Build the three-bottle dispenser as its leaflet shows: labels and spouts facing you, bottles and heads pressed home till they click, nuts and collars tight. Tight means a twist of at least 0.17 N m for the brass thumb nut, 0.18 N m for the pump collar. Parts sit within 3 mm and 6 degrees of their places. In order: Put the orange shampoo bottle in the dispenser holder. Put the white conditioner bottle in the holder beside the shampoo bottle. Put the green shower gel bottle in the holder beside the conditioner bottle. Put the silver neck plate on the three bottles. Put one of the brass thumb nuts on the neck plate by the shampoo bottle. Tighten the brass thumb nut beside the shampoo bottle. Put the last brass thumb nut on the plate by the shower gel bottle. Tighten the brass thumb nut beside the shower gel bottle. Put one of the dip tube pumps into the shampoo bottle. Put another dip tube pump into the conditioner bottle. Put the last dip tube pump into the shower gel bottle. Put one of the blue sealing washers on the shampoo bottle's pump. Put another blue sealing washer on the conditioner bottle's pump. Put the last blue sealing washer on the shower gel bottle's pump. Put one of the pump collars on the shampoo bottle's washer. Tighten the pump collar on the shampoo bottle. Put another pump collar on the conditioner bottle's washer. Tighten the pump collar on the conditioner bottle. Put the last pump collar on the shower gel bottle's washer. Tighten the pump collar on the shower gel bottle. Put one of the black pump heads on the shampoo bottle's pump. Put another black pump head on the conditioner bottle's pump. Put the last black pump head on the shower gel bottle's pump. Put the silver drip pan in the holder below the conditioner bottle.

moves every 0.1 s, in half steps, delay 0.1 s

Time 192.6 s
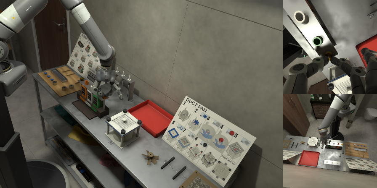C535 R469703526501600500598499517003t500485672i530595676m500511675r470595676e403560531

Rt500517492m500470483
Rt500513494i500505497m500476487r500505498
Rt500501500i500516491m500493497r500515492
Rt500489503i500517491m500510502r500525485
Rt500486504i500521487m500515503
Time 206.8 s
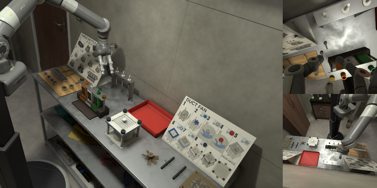C535 R460690592499600499530500405033t500471676i530624657m500527678r470625657e375581564

R584496552501556498500
R577498548501552498500
R564498541504544498500
R550500530504532498500
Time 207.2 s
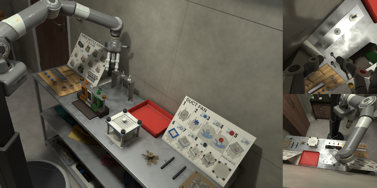C535 R477689603499600499491499400033t500471676i530624657m500527678r470625657e389597564

R532500518504520498500
R514500508
R503498502501500498500
hold
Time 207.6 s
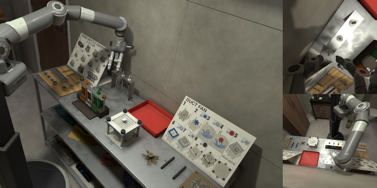C535 R481689605500600500482500402033t500471676i530624657m500527678r470625657e394601562

hold
R500516503m500498500
R499532504t500505499i500498502m500491498r500498502
R500542503t500503500i500501500m500496500r500500499
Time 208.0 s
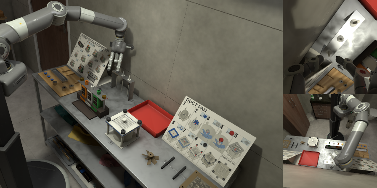C535 R481693606500600500483500402031t500471676i530624657m500525678r470625657e394603563

R500540500t500505499i500499501m500493498r500499501
R498534499t500512497i500495504m500484495r500496504
R499522502t500501500i500499500m500497500r500501499
R500512500t500499501i500505496m500505502
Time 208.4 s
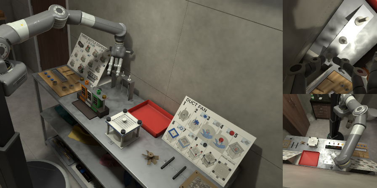C535 R481700606500600500483500402012t500478674i530618663m500514676r470621660e395607563

Ri500507494r500504497
R500500500
Rr500504496
Rt500504500m500496500
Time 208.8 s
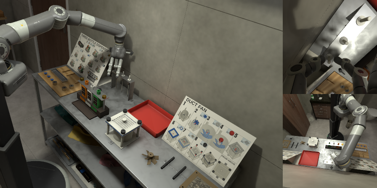C535 R481701606500600500483500402023t500476676i530624657m500522678r470624657e395607563

Rm500495500
Rt500505500m500495500
Rt500505500m500495500
Rt500504500m500495500
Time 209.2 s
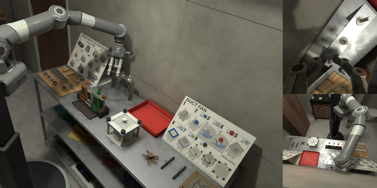C535 R481701606500600500483500402013t500480676i530625657m500517678r470625656e395607563

Rt500504500m500495500
Rt500504500m500495500
Rt500504500m500495500
Rt500501500m500497499r500500501
Rt500504498i500498502m500492496r500496503
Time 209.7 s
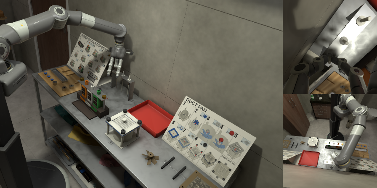C535 R481700606500600500483500402005t500484676i530625657m500512679r470625656e395607563

Rt500507497i500494505m500487494r500493506
Rt500509496i500490508m500486493r500490509
R500498500t500510496m500486494r500492506
R500488500i500492506r500494504
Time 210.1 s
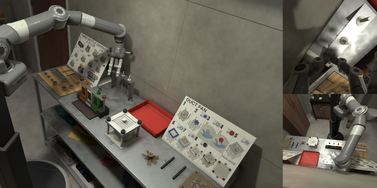C535 R481701606500600500483500402003t500484675i530617663m500511678r470615665e395607563

R500474500i500492505r500495503
R498460499i500492505r500493504
R500448500t500509497i500492505r500493504
R500430500i500492505r500492505
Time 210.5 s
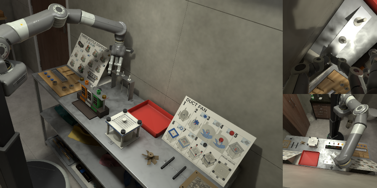C535 R481694606500600500483500402003t500485675i530608669m500511678r470607670e394602563

R500418500i500492505r500493504
R498408499i500493504e495464493
R498406499
R500414500
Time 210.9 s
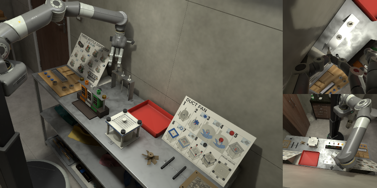C535 R481673606500600501483501402003t500485676i530599675m500511678r470599675e393593561

R501424498r500498501
R501440498
R500458500
R500480500
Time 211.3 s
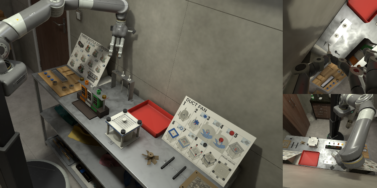C535 R481660606500600500483500402003t500485676i530598675m500511678r470598675e394588559

hold
hold
hold
R484500485
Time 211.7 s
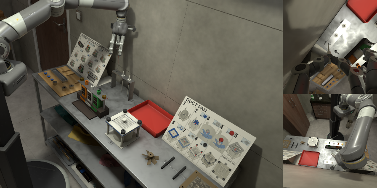C535 R481659606500600500483500402003t500485676i530598675m500511678r470598675e394588558

R467500468
R448496453
R436496439497500500500
R430500431
